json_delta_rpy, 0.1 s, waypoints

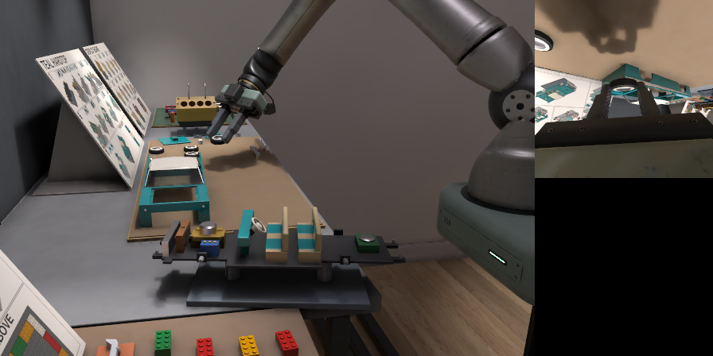R 500 -393 88, 58 42 -70, -63 77 -6, 38. Base. Camera 581 687 323, -17 -94 -30, -98 17 0

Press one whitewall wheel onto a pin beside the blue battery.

{"arm": {"position": {"x": 10.4, "y": 80.9, "z": 27.2}, "rotation": {"roll": -11.0, "pitch": 6.2, "yaw": 2.8}, "grip": 0.00}}
